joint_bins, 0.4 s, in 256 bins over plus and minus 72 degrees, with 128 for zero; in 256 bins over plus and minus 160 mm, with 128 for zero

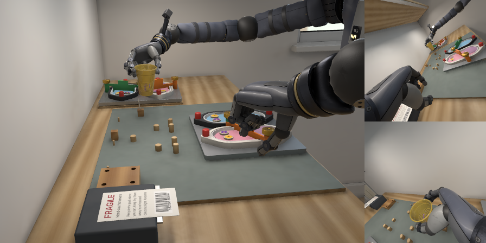R joints 69 43 -66 65 123 -42 9, 698 -178 160, -7 83 -55, 99 10 3, 54, tips 15 11 124, 24 81 126, 7 80 125, -10 43 56, -22 41 51. L joints 33 72 -26 87 128 -66 -67, 523 367 146, 19 -36 -91, -42 81 -41, 17, tips 15 -24 124, 15 -69 125, 6 -43 74, -10 -40 66, -21 -39 60. Torso joints 636. Base. Camera 683 869 360, -8 -94 -33, -99 10 -3

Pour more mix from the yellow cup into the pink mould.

135 111 131 111 132 87 102 104 128 128 128 128 128 128 128 128 128 128 128 128 128 128 128 128 128 128 128 128 128 128 45 128 128 128 128 128 128 128 128 128 128 128 128 128 128 128 128 128 128 128
